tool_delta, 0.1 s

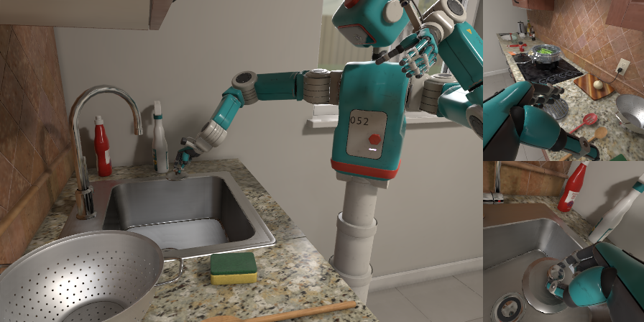R -186 329 900, -39 88 -25, -59 -3 81, 7, tips 9 20 82, 10 44 83, 4 30 41, -6 28 37, -14 27 34. L 244 6 542, -83 56 -6, -10 -4 99, 63, tips 10 8 81, 14 -69 82, 3 -70 83, -8 -70 80, -19 -69 68. Camera 612, 1 31 95, 100 -2 0

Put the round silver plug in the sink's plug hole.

R500500499500500500493t503525488i505474487m500500500r500500500l500500500 L489499508500500500500
